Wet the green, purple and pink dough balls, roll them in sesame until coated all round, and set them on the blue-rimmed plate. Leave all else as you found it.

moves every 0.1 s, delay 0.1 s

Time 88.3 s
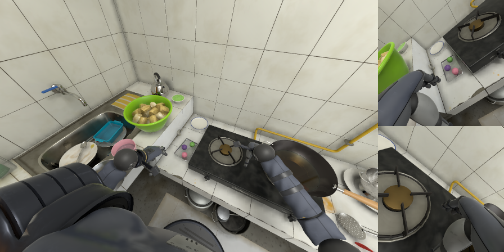C546 R578655342499600500545501589096t515488623i521606624m504606625r487607622l472604602e593613243 L458643325500600500456500410096t515512623i521394624m504394625r487393622l472396602e396614245 E526546

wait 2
Ri501500500r500489501l500498501
Ri502500500m501500500r500458494l502476507
Ri502500500m502500500r502437467l506446496
Rm502500500r503451448l507440468
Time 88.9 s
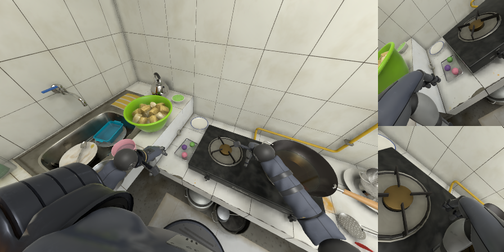C546 R578655342499600500545501589096t515488623i523605624m505606625r487575619l473588608e593613243 L458643325500600500456500410096t515512623i521394624m504394625r487393622l472396602e396614245 E526546

Rl505463455
Rl501490466
hold
Rt500501500i500498501m500499500r500501495l500501494
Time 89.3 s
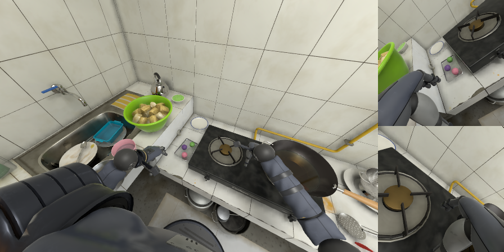C546 R578655342499600500545501589096t515488623i523606624m506606625r490539571l478538564e593613243 L458643325500600500456500410096t515512623i521394624m504394625r487393622l472396602e396614245 E526546

R500493497t500509501i500488501m500491500 L503496505
R501483491500501500500t500512501i500486501m500488500 L509489514
R502473485t500515501i501489500m500488500r500500499 L511479522
R502464481500501500500t500513500i501490500m500488500 L510469528
